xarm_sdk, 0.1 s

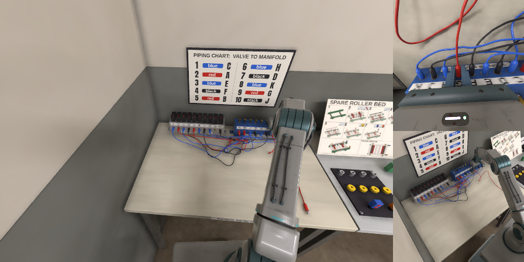R 705 -315 51, 20 -2 -98, 11 99 0, 12. Base. Camera 8 148 706, 75 -2 -66, -2 -100 0
arm.set_servo_cartesian([705.4, -315.3, 51.4, -179.9, 11.5, 173.7])
arm.set_gripper_position(94)
base.move(0.0, 0.0, 0.0)

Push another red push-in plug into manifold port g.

arm.set_servo_cartesian([703.6, -314.4, 51.2, -180.0, 11.3, 173.8])
arm.set_gripper_position(0)
base.move(-0.2, 0.0, 0.0)
